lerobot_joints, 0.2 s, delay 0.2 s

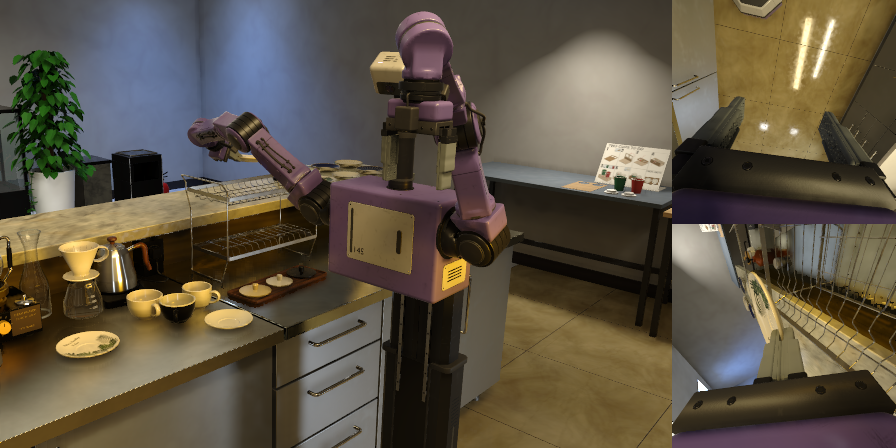R joints 155 43 -104 66 -9 -68 12, -127 -824 408, -85 -18 -50, 48 11 -87, 3. L joints 158 -5 -30 50 76 -148 40, 482 329 582, 0 0 -100, 0 100 0, 94. Torso joints 839. Base. Camera 1345 898 773, -73 -63 -26, -65 76 3
{"right_j1.pos": 155.1, "right_j2.pos": 43.2, "right_j3.pos": -103.6, "right_j4.pos": 65.8, "right_j5.pos": -8.7, "right_j6.pos": -67.7, "right_j7.pos": 11.9, "right_grip.pos": 3, "left_j1.pos": 158.4, "left_j2.pos": -5.2, "left_j3.pos": -29.7, "left_j4.pos": 49.8, "left_j5.pos": 76.3, "left_j6.pos": -148.0, "left_j7.pos": 40.0, "left_grip.pos": 100, "t1.pos": 839.0, "forward.pos": 0.0, "left.pos": 0.0, "turn_left.pos": 0.0}

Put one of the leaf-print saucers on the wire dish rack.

{"right_j1.pos": 154.1, "right_j2.pos": 42.8, "right_j3.pos": -102.9, "right_j4.pos": 66.1, "right_j5.pos": -8.8, "right_j6.pos": -68.0, "right_j7.pos": 12.5, "right_grip.pos": 0, "left_j1.pos": 157.1, "left_j2.pos": -4.5, "left_j3.pos": -29.3, "left_j4.pos": 48.1, "left_j5.pos": 76.7, "left_j6.pos": -148.8, "left_j7.pos": 41.1, "left_grip.pos": 100, "t1.pos": 839.1, "forward.pos": -90.7, "left.pos": 0.5, "turn_left.pos": -0.7}
